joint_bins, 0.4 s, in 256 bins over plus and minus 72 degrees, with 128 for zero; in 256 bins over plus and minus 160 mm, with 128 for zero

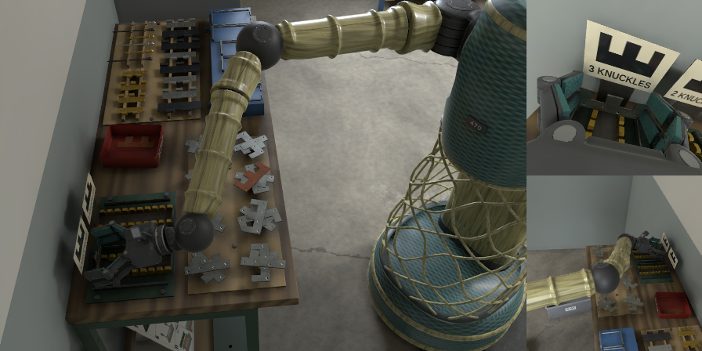R joints 96 26 62 70 24 67 107, 1107 -277 55, 81 -51 -28, -53 -85 1, 99. Torso joints 559. Camera 1198 470 1038, -40 -54 -74, -80 60 -1

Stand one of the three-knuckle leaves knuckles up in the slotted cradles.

127 128 129 126 134 125 124 205 128
